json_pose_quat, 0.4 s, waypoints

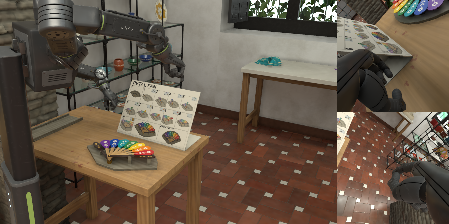R 337 -450 1299, 0 0 -100, 100 0 0, 0, tips 27 66 79, 24 93 102, 4 34 54, -8 31 50, -19 32 46. L 461 303 935, -1 -1 -100, -28 96 0, 13, tips 14 -21 90, 14 -57 91, 5 -36 63, -8 -34 56, -18 -33 50. Base. Camera -357 -1390 1639, 55 76 -36, 81 -58 2
{"right": {"position": [0.337, -0.450, 1.299], "rotation": [0.001, -0.707, -0.707, 0.000], "gripper": 0.000, "thumb": [0.027, 0.066, 0.079], "index": [0.024, 0.093, 0.102], "middle": [0.004, 0.034, 0.054], "ring": [-0.008, 0.031, 0.050], "little": [-0.019, 0.032, 0.046]}, "left": {"position": [0.461, 0.303, 0.935], "rotation": [0.005, 0.140, -0.990, 0.003], "gripper": 0.013, "thumb": [0.014, -0.021, 0.090], "index": [0.014, -0.057, 0.091], "middle": [0.005, -0.036, 0.063], "ring": [-0.008, -0.034, 0.056], "little": [-0.018, -0.033, 0.050]}, "base": [0.000, 0.000, 0.000]}

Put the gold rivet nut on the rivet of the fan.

{"right": {"thumb": [0.028, 0.065, 0.080], "index": [0.024, 0.092, 0.102], "ring": [-0.009, 0.031, 0.050], "little": [-0.018, 0.032, 0.045]}, "left": {"position": [0.522, 0.323, 0.934], "rotation": [0.000, 0.401, -0.916, 0.001], "thumb": [0.015, -0.021, 0.090], "middle": [0.005, -0.036, 0.062], "ring": [-0.008, -0.033, 0.056]}}
